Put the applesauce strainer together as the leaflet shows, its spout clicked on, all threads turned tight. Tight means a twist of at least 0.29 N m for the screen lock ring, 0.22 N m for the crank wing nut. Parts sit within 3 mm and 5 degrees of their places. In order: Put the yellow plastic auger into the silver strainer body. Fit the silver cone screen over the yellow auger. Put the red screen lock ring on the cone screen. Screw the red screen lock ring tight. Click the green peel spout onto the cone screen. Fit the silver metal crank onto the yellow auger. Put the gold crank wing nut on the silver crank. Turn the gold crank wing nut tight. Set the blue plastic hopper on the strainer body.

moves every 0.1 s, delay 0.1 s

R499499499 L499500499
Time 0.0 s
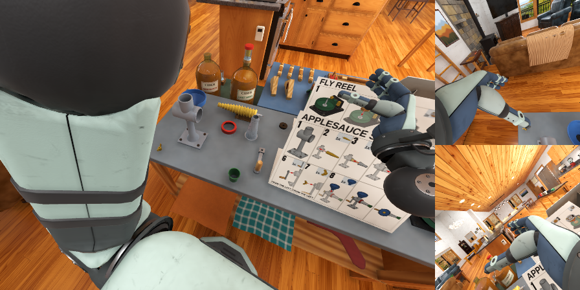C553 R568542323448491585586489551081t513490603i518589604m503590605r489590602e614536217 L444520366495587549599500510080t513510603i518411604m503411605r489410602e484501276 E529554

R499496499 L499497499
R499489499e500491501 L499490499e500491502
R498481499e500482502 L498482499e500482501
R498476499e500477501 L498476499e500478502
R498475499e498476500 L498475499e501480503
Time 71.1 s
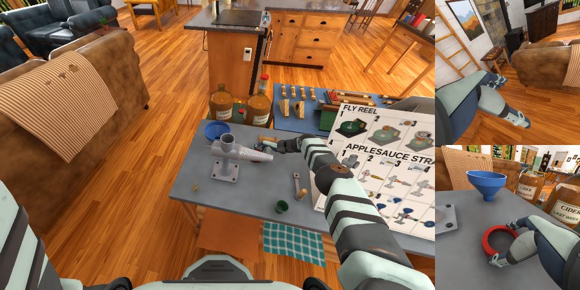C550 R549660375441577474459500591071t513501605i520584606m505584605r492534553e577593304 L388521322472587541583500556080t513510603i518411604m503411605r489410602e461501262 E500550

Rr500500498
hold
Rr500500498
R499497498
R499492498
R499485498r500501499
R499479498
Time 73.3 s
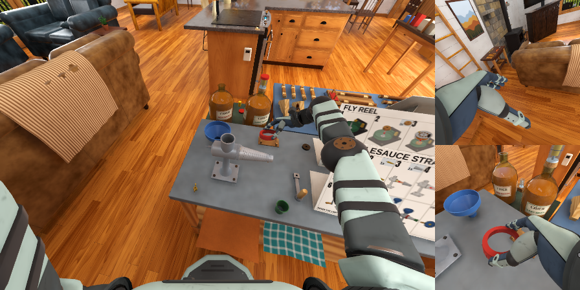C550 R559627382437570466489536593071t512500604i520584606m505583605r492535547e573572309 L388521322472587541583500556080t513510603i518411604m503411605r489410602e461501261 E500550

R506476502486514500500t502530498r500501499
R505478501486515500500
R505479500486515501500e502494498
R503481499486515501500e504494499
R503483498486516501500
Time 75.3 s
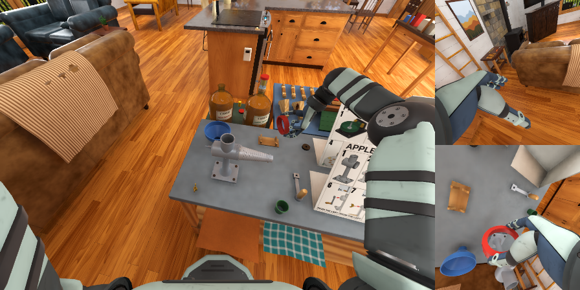C550 R566607371427558537521570432071t513500605i519584606m505583605r492536546e580543302 L388521322472587541583500556080t513510603i518411604m503411605r489410602e461501261 E500550

R496523462484525500500t500529498m501482499
R494521462489519501500
R492518462493513502500
R489512463500506505500
R487507466505500507500
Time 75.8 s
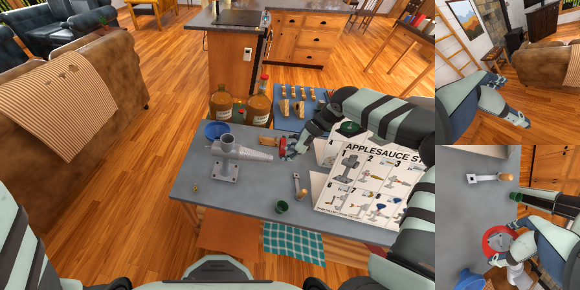C550 R564619352445569548487550414071t513500605i519584606m505583605r492536546e599547290 L388521322472587541583500556080t513510603i518411604m503411605r489410602e461501262 E500550

R488502474507496507500
R490499484507495505500
R494498492505496503500
hold
hold
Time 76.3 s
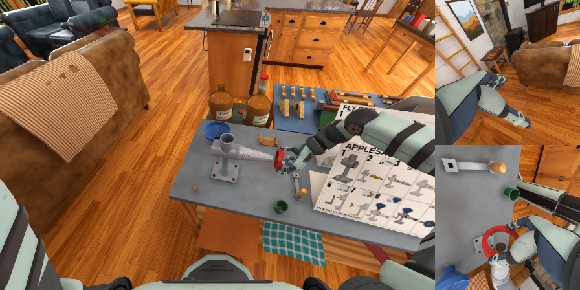C550 R558621341437557552485557419071t513500605i519584606m505583605r492536546e612553279 L388521322472587541583500556080t513510603i518411604m503411605r489410602e461501262 E500550

Rt499529498i500488502
hold
hold
hold
R499500500
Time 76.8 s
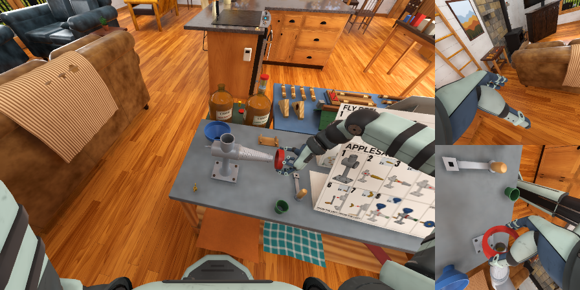C550 R558621340436557552486557419071t511500604i520584606m506583605r492536546e612553278 L388521322472587541583500556080t513510603i518411604m503411605r489410602e461501262 E500550

hold
hold
hold
R495500499500500501500t502529498
R489501500501500503500
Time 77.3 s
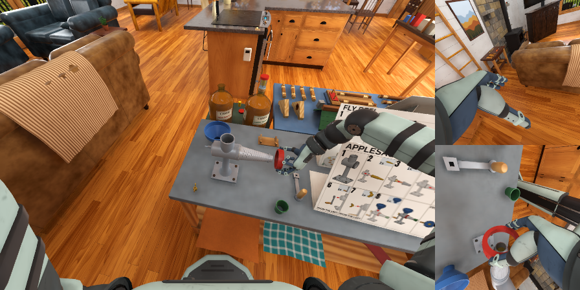C550 R558621341436557552485557419071t511500604i520584606m506583605r492536546e612553278 L388521322472587541583500556080t513510603i518411604m503411605r489410602e461501262 E500550

R483501501501500503500
R480501502
R477500504500500501500
R476499504501500500500
R476499504503500500500
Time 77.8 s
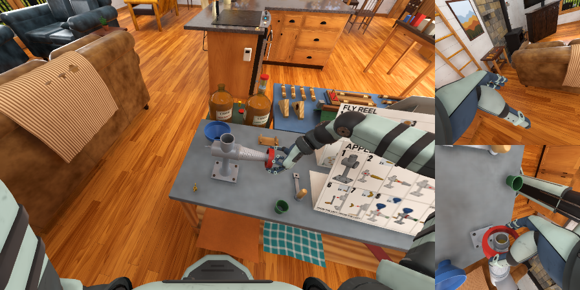C550 R549622343434554552483557420071t511500604i520584606m506583605r492536546e610554281 L388521322472587541583500556080t513510603i518411604m503411605r489410602e461501262 E500550

R477499503508500499500t503529498m499482499
R481501500518500496500
R486502499528500494500
R488502498534500493500
R489502498536500492500
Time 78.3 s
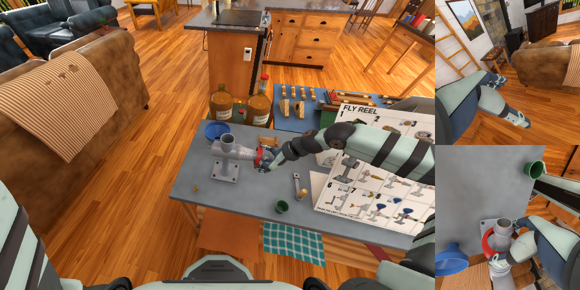C550 R539622344437539567488581442071t513500605i520584606m505583605r492536546e611556281 L388521322472587541583500556080t513510603i518411604m503411605r489410602e461501262 E500550

R490503499536500492500
R490504500536500492500
R490504500535500493500
R490504500534499493500
R491504500532499493500e498543501
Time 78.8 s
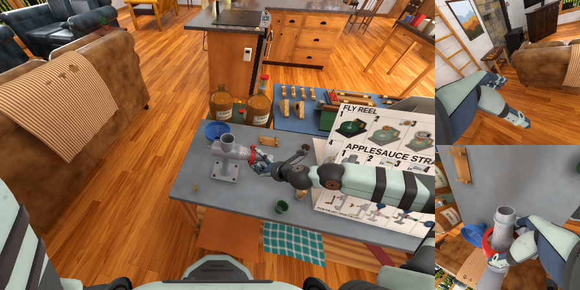C550 R533622345439497579500600504071t513500605i520584606m505583605r492536546e615565277 L388521322472587541583500556080t513510603i518411604m503411605r489410602e461501262 E500550

R492504501531500493500e495552501
R493505502532500493500e488559502
R492505502534500492500e479558507
R492504502534501492500e474550510
R493503501528501494500t500529498m501482499
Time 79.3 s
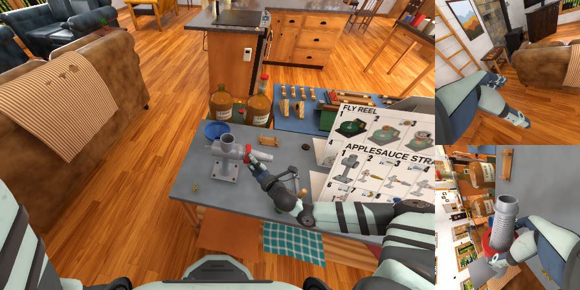C550 R528623346436461567512580558071t513500605i520584606m505583605r492536546e611591278 L388521322472587541583500556080t513510603i518411604m503411605r489410602e460501262 E500550

R495501500519500496500
R497500499
R498500499503500500500
hold
R499499499
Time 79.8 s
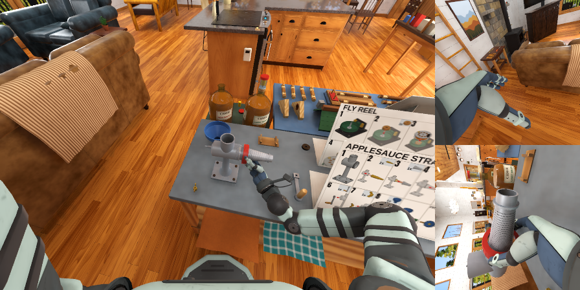C550 R527623347435449557516564575071t512500605i520584606m506583605r492536546e604602281 L388521322472587541583500556080t513510603i518411604m503411605r489410602e461501262 E500550

R498499499
R496498500500501501500
R493498500
R491498501
R492498501
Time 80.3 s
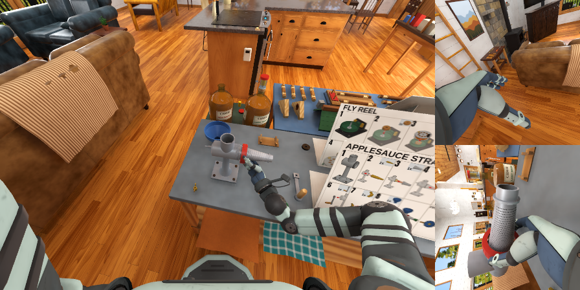C550 R525623347436449557516564575071t512500605i520584606m506583605r492536546e602603281 L388521322472587541583500556080t513510603i518411604m503411605r489410602e461501262 E500550

R493498500
R494498500
R494498500
R495498500
hold
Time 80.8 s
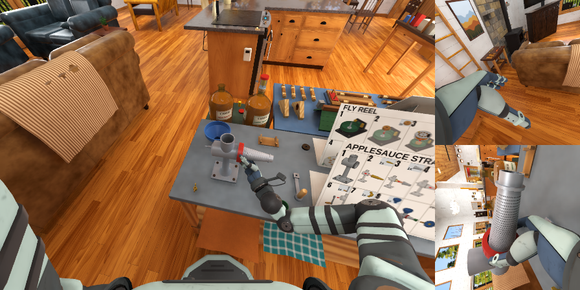C550 R522622348436449557516564575071t512500605i520584606m506583605r492536546e600604283 L388521322472587541583500556080t513510603i518411604m503411605r489410602e461501262 E500550

R497499499
hold
Rt502529498m499482499
R497499499495500501500
R498497498483500504500
R498496498474500506500
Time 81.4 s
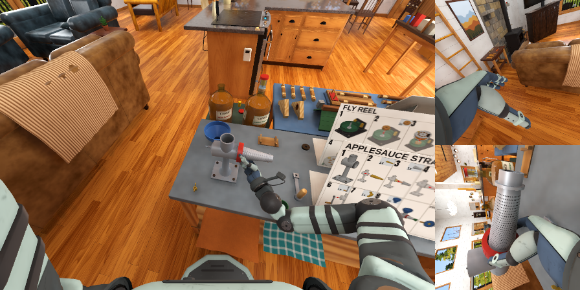C550 R522622348437452561515569571071t513500605i520583606m506583605r492536546e600603284 L388521322472587541583500556080t513510603i518411604m503411605r489410602e460501262 E500550

R498496498472500506500
R498496498473499506500
R498495499474499506500e511451506
R498495499475500506500e504444511
R498495500476500505500
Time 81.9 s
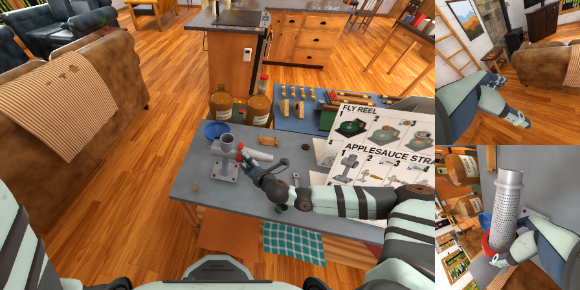C550 R521622347440479577506595530071t512500605i520584606m506583605r492536546e608584284 L388521322472587541583501556080t513510603i518411604m503411605r489410602e460501262 E500550

R498495500474500506500
R498494501468500507500
R499493502462500508500
R499493502460501508500
R499494503460501508500
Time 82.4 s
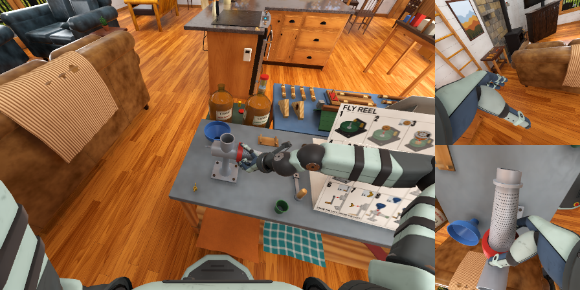C550 R522621348440518578494596473071t512500605i520584606m506583605r492536546e606562288 L388521322472587541583500556080t513510603i518411604m503411605r489410602e460501262 E500550

R500494503460500509500
R500495503461500509500t503529498i498489502
R499496504461501509500
R500497503461501509500e469506524
R500498503461500509500
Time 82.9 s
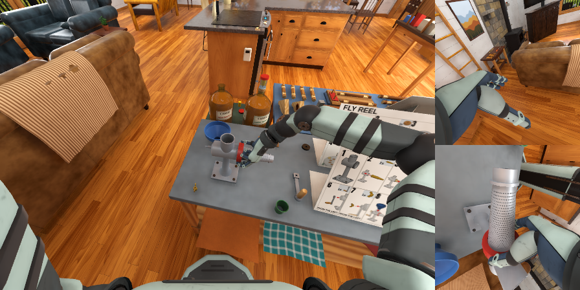C550 R522621348435557550483553417071t512500605i519584606m506583605r492536546e597556296 L388521322472587541583500556080t513510603i518411604m503411605r489410602e460501262 E500550

R499499503462500509500
R499499502465500508500
R499499502472501507500
R498498500485501504500
hold
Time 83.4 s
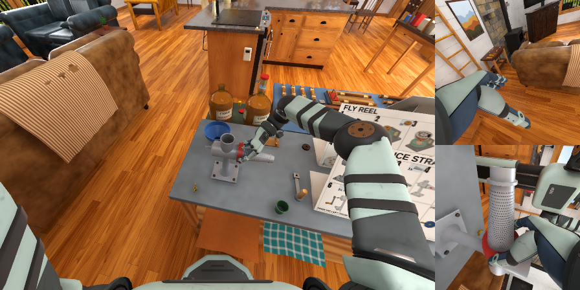C550 R523620349426567511479493402071t513500605i520584606m506583605r492536546e574559308 L388521322472587541583500556080t513510603i518411604m503411605r489410602e461501261 E500550

R499499498500500500500
hold
hold
R500499497501501501500t501519500i499493501m499488500
R501499496501501503500t500504500i500498500m500497500
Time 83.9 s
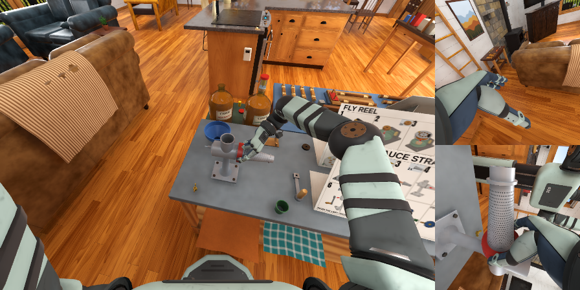C550 R522620349426567510480492402071t513500605i520584606m506583605r492536546e572560309 L388521322472587541583500556080t513510603i518411604m503411605r489410602e461501261 E500550

R503500496501501504500t500499500i500501500m500501500
R504500495503501503500
R504501494514501500500t500501500i500501500m500501500
R504501493527500497500t500501501i500501500m500502500
R503500492537499493500t500499500m500504500
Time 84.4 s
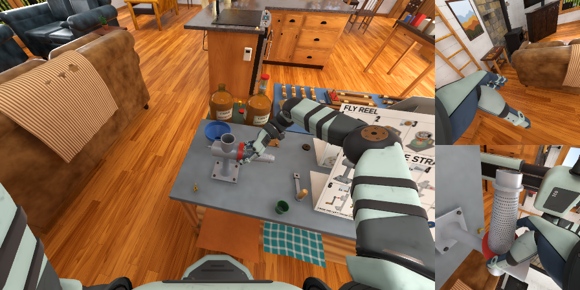C550 R524621348424562520479506402076t513496604i520585606m506584605r492536546e580561306 L388521322472587541583500556080t513510603i518411604m503411605r489410602e461501261 E500550

R502499493542500490500t500494499i500502499m500505500r500499503e549498469
R500500494546501489500t500492498i500503499r500498505
R498502495549500489500t500495499r500498506
R498504496551500489500i500504499r500499505
R499505497551500489500r500499504
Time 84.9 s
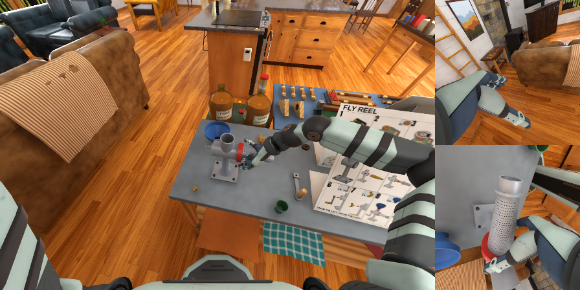C550 R524621347433538564488579440081t513489603i520587605m506589605r492534552e604561291 L388521322472587541583500556080t513510603i518411604m503411605r489410602e461501262 E500550

R499505497547500490500
R499504497541500491500r500500501
R500505498536500492500e508535488
R500506499533500493500
R501506499531501493500
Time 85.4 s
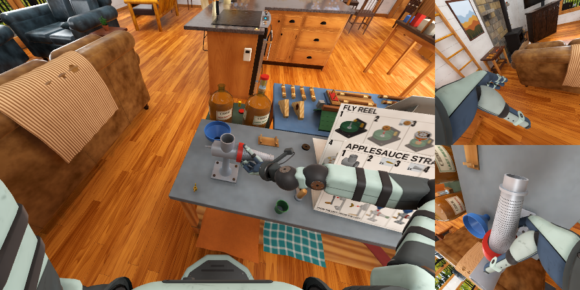C550 R523622347435490575502599514081t513489603i520589604m506590605r492534555e612573282 L388521322472587541583500556080t513510603i518411604m503411605r489410602e461501262 E500550

R501505499530501493500
R499505501532500493500
R498504503536500492500
R498503502534500492500
R498502499521500495500
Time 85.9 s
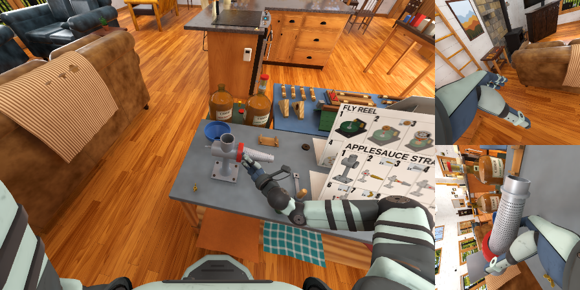C550 R524622348433458561514573567081t513489603i520589604m506590605r492534555e607594282 L388521322472587541583500556080t513510603i518411604m503411605r489410602e460501262 E500550

R498501498
hold
hold
hold
hold
R499500500
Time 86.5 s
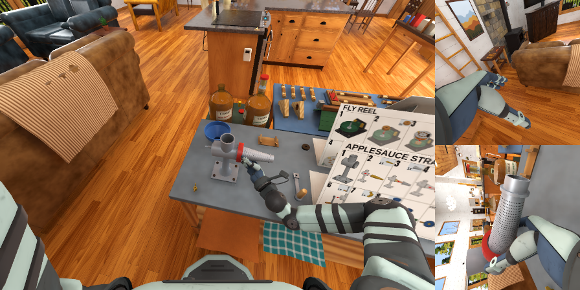C550 R524623348431453555516564575081t513489603i520589604m506590605r492534555e603600283 L388521322472587541583500556080t513510603i518411604m503411605r489410602e460501262 E500550

hold
R499499499
R499499499
Re500503498
hold
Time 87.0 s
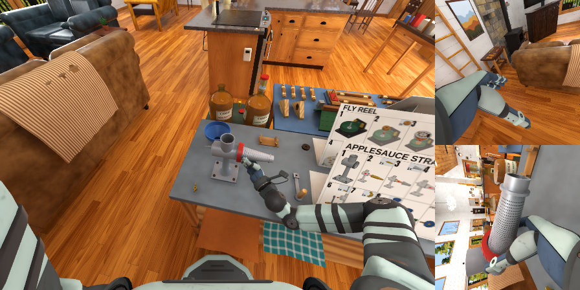C550 R523623348431453555516564575081t513489603i520589604m506590605r492534555e603600283 L388521322472587541583500556080t513510603i518411604m503411605r489410602e461501262 E500550

hold
hold
R498499500t499506502i500497501m500499500
R496498501t499510502i500493501m500496500
R496498500499500500500m500495500
R497499499497500501500t500505500i500495500m500495500
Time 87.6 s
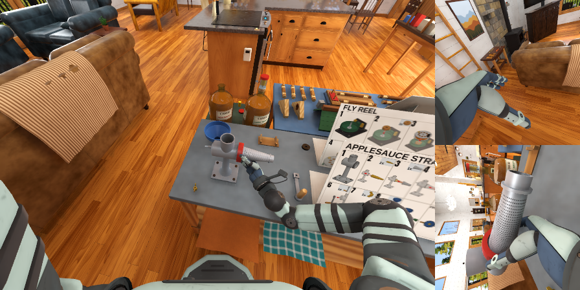C550 R522622348431453555516564575077t512496605i520583606m506587605r492534555e603601283 L388521322472587541583500556080t513510603i518411604m503411605r489410602e461501262 E500550

R499499499491501502500t500498500i500501500m500495500
R499498498483500504500m500495500
R499497498476500505500t501515502i499493501m500495500r500500499
R499497498472500506500t501531500i499484501m499488500r500500498
R499496498471500506500t502542497i499479501m499482499r500500497
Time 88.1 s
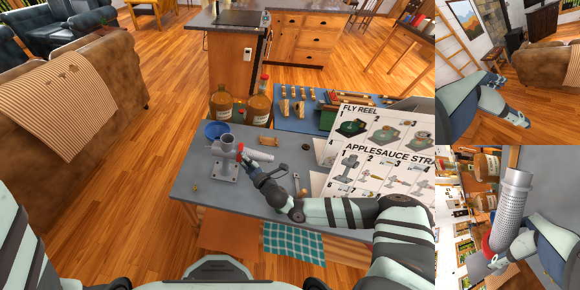C550 R522622348434466567511584553072t512497605i520581606m506582605r492534555e606594282 L388521322472587541583500556080t513510603i518411604m503411605r489410602e460501262 E500550

R499496499471499506500m499481499
R499496499471499506500t503536497r500500498
R499496500468500507500t503535497i498480500r500500498
R499496500463500508500t504535497m499481498r500500498
R500495501460500509500
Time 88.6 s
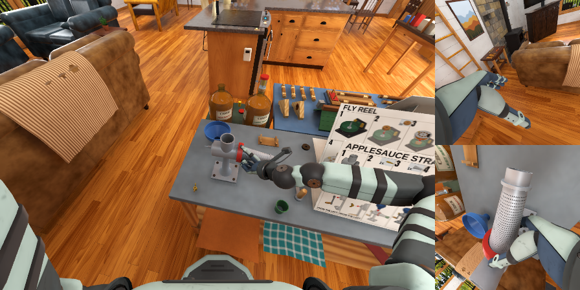C550 R522622348435499576499600501070t511498605i520581606m506582606r492534551e610573284 L388521322472587541583500556080t513510603i518411604m503411605r489410602e460501262 E500550

R500495501459500509500t505534498i499482501m500483499r500500498
R500495501459500509500t505533499i499483501m500484499e485486515
R500496502459500509500t505531499i499484501m500485499r500501498e480493519
R500496502460500509500t505530499e478496521
R500497502460500509500t505529499
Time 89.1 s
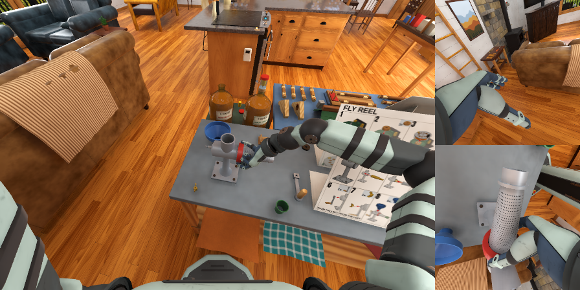C550 R522622348432543560486572433070t511498605i520581605m505582606r492534548e604563291 L388521322472587541583500556080t513510603i518411604m503411605r489410602e461501262 E500550

R500498502460500509500i499484501r500501499
R500499502460500510500
R500500502462500510500
R500500502466500508500t504528500i499485501m499486499r500501500
R499499501477500506500t505528500i499486501
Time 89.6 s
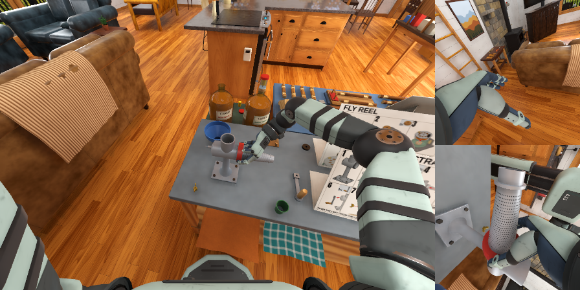C550 R522621349424562520479507402071t511498605i520581605m505581605r492536547e584561304 L388521322472587541583500556080t513510603i518411604m503411605r489410602e461501262 E500550

R499499500490500503500t505527500m500487499
hold
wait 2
Rt503526500m499488499
hold
R500500498
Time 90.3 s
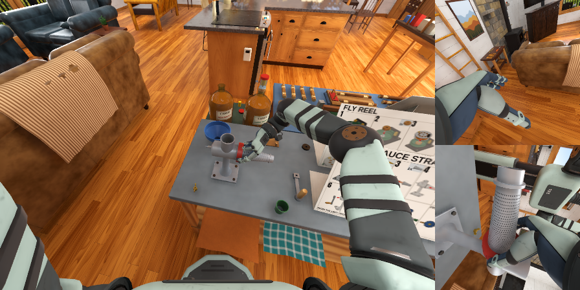C550 R522621349422561511480492402071t512498605i520581605m505581605r492536547e573563309 L388521322472587541583500556080t513510603i518411604m503411605r489410602e461501262 E500550

Rt503524500i499487501m500488500
Rm500489500
hold
Rt503524501
R501499498t502516501i499491501m500492500
R502499498t501505500i500498500m500498500
R503499498501501500500t501500500i500501500m500501500
R504498497507501499500t501500500
R505498495514500497500t500500501i500501500m500501500
R504499494525500494500t500499500m500501500
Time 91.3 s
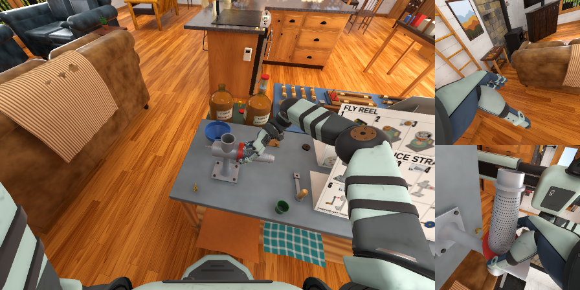C550 R524621348423561516479499402075t513495604i520583605m505583605r492536547e576562308 L388521322472587541583500556080t513510603i518411604m503411605r489410602e461501261 E500550

R502500494533500492500t500497500i500503500m500503500e549502475
R501499494539500491500t500494499i500504500m500506500r500499503
R499500494545500490500t500495499i500505499r500498505
R498503495550500489500r500498506
R498504496552500489500
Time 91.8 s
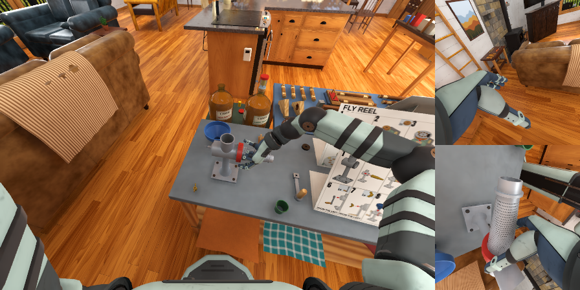C550 R524621347431547555485565426081t513489603i520587605m505589605r492535551e600563294 L388521322472587541583500556080t513510603i518411604m503411605r489410602e460501262 E500550

R499505496552500489500m500501500r500499503
R499505496548500490500r500500502
R499505497542500491500e511530485
R500505498538500491500e508536486
R500505499534501492500
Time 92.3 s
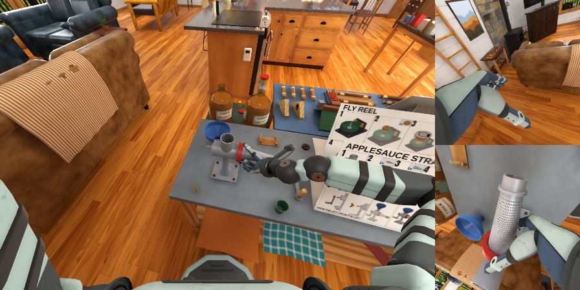C550 R523621347435497576499600503081t513489603i519586605m505590605r492534555e611572283 L388521322472587541583500556080t513510603i518411604m503411605r489410602e460501262 E500550

R500505499530501493500
R500506499530500493500e493543494
R500506501533500492500e485547498
R499505503537500492500e477548502
R498503502533500493500
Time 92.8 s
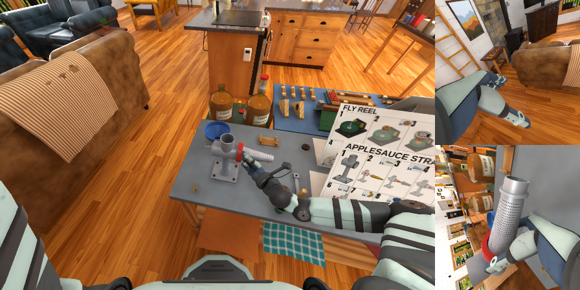C550 R524623348433464565512581557081t513489603i519586605m505590605r492534555e610593279 L388521322472587541583500556080t513510603i518411604m503411605r489410602e460501262 E500550

R498502499519501496500
hold
R498500498
hold
hold
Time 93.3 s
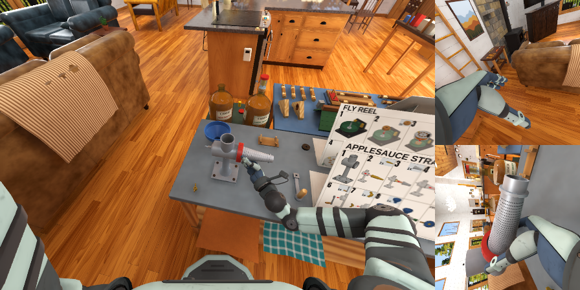C550 R524623348432453556516565575081t513489603i519586605m505590605r492534555e604603279 L388521322472587541583500556080t513510603i518411604m503411605r489410602e460501262 E500550

R497499500t500502501i501500500m500499500
R495498501t500505501i500496500m500495500
R496498501i500497500
R497499500497499500500t500505501i500499499m500495500
R498498498490499502500i500505499m500495500
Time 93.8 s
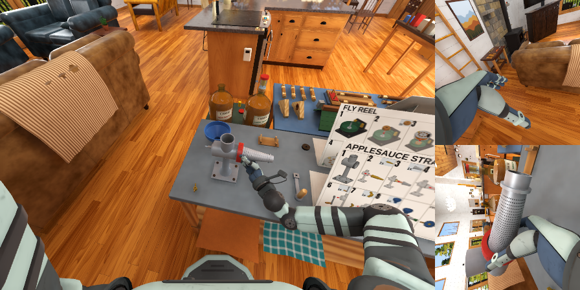C550 R522623348432453556516565574078t513493604i520582606m505585605r492534555e603603280 L388521322472587541583500556080t513510603i518411604m503411605r489410602e460501262 E500550

R499497497484500504500t500499500m500495500
R498497498477500505500t501511503i500498501m500495501r500500499
R498497498472500506500t501526503i499489502m500488500r500500497
R499496498470500507500t501539500i499482502m499482498
R499496499471500506500m499481498r500500498
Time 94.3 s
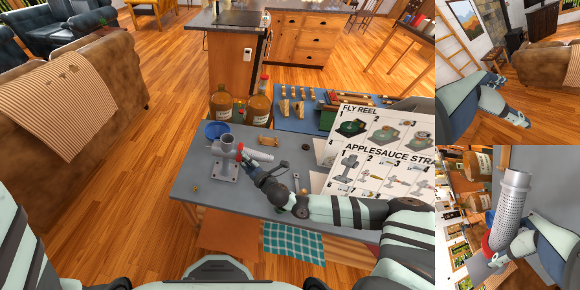C550 R522622348435472570508589544072t513497605i520582607m506582606r492534553e609592280 L388521322472587541583500556080t513510603i518411604m503411605r489410602e460501262 E500550

R499496500471500506500t501537499i499483502m499479498r500500498
R499496501468499507500r500500498
R499496501463499508500r500500498
R499495501460500508500t503536499i499483501r500500498
R499495502459501508500e485480517
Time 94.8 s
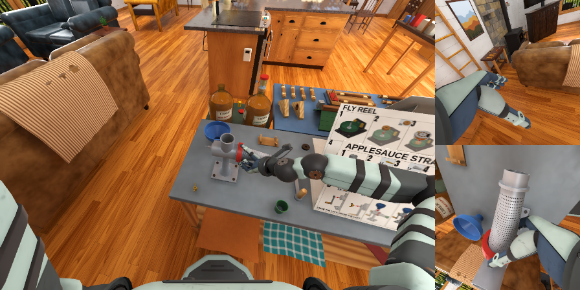C550 R522622348435508575496599486070t511498605i520581607m505581606r492534550e610573284 L388521322472587541583500556080t513510603i518411604m503411605r489410602e460501262 E500550

R499496502459500508500r500501498
R500496502459500509500
R500497503459500509500
R499498503459499508500
R499499503460499509500r500501499
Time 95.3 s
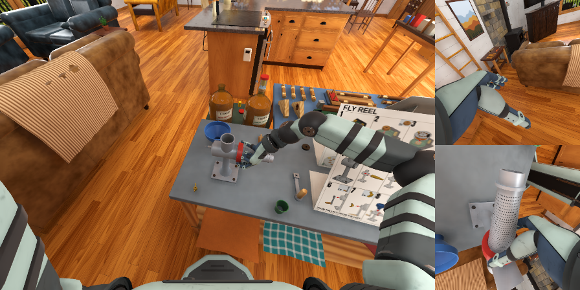C550 R522621348431549553483561423070t511498605i520581607m504581606r492535548e602565293 L388521322472587541583500556080t513510603i518411604m503411605r489410602e460501262 E500550

R499500502460500509500
R499501502462500508500
R498501502466500508500
R498500501477500506500
R498500500490499502500
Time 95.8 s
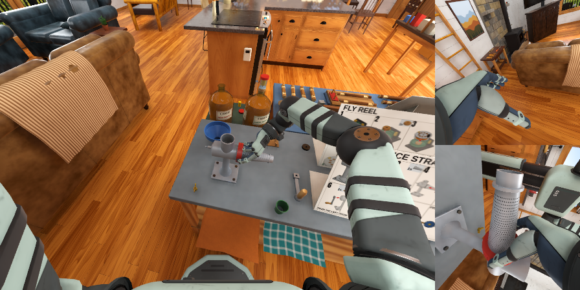C550 R523621349423562515479496402070t510498605i520580607m504581606r492536547e577563307 L388521322472587541583500556080t513510603i518411604m503411605r489410602e461501262 E500550

hold
Rt504537499i498484501m501480498
Rt504535499i498485501m501481498
R499500498t502517502i499493501m501491500
R500500498t499500500i501500500m499500500
R502500497505500500500t499500500
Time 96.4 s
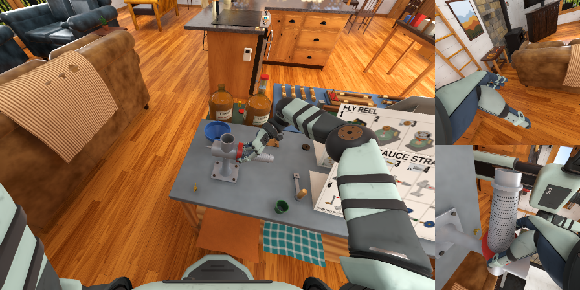C550 R523621349422562511479492403072t512497605i520581606m505581606r492536547e571563309 L388521322472587541583500556080t513510603i518411604m503411605r489410602e461501262 E500550

R503499496513500498500t499500500i500501500m500501500
R503500494521499496500t500501500e538501485
R503500493528499494500t500499500i500501500m501501500e550505477
R501499494533500493500t500499500i500502500m500503500e551506474
R500499495537501492500t500499500
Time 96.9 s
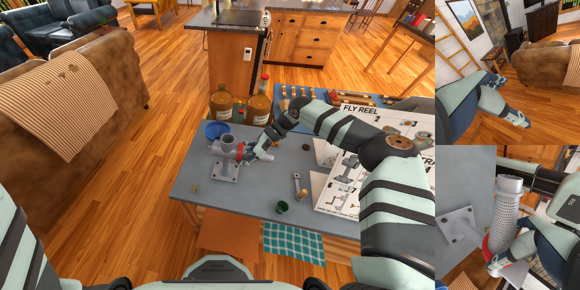C550 R524621347426559532481527406077t511494604i520583606m505583606r492536547e587563303 L388521322472587541583500556080t513510603i518411604m503411605r489410602e460501261 E500550

R499501495544500490500t501498499i500503499m500505500r500499503
R498504495550500489500t501497499i500504499r500498505
R498504496553500489500t501497499i500505498r500498505
R499505496551500489500m501501500r500499505
R499505497545500490500e515526482
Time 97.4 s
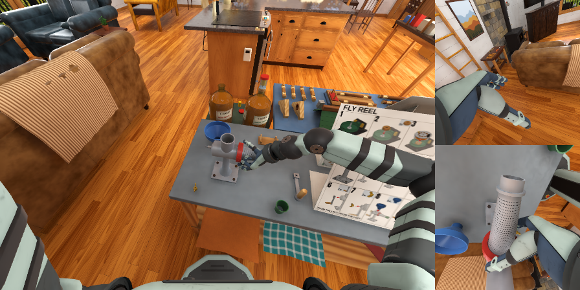C550 R524622348434529569490588453081t512491604i520587605m504589606r492534552e608567287 L388521322472587541583500556080t513510603i518411604m503411605r489410602e460501262 E500550

R499505497541500491500t500499500
R500505498537500492500i500501500r500500501
R501506499533501492500
R501506499530501493500
R500506500529500493500
